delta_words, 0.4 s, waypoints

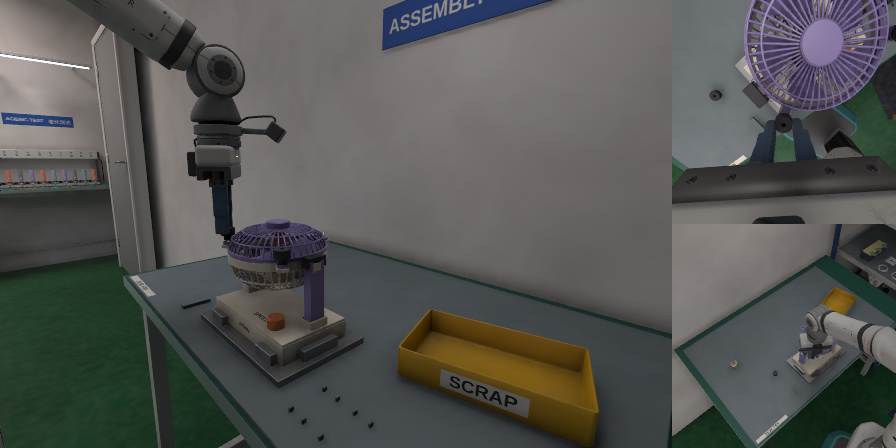R -178 104 519, 0 100 0, 15 0 -99, 20. Base. Camera 275, 0 19 98, 100 -1 0

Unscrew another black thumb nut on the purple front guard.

R near 1 cw 6 open 15 B500500500
